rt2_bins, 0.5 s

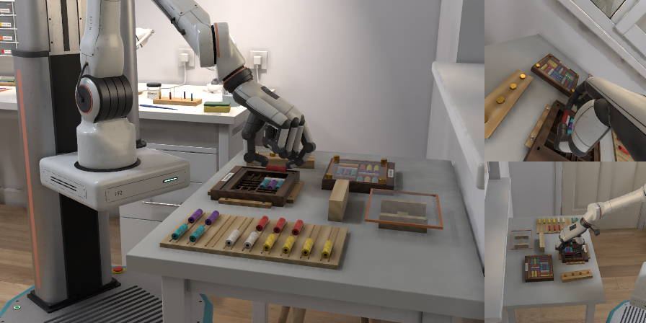R 561 102 33, 0 0 -100, 87 50 0, 21, tips 24 37 155, 24 95 157, 9 64 90, -14 61 80, -31 59 73. Base. Camera 1339 -787 377, -68 68 -27, 71 71 1

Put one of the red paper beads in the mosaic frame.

0 130 128 119 128 128 128 245 128 126 129 127 131 129 128 127 132 129 127 130 128 127 130 128 128 128
